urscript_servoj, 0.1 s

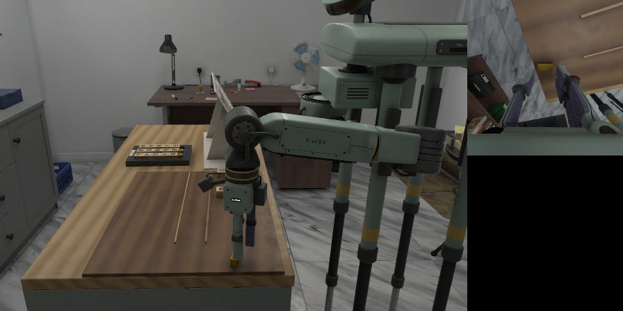R joints -114 100 78 108 76 98 18, 468 393 62, 0 0 -100, -26 -97 0, 40. Torso joints 608. Base. Camera 488 1073 508, -1 -94 -35, -100 1 0
servoj([-1.9846, 1.7484, 1.3559, 1.8861, 1.3311, 1.7153, 0.3196])
rq_move(170)
set_torso([0.608])
set_base([0.000, 0.000, 0.0000])

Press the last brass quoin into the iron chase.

servoj([-1.9848, 1.7496, 1.3562, 1.8882, 1.3330, 1.7147, 0.3182])
set_base([0.000, 0.000, 0.0001])
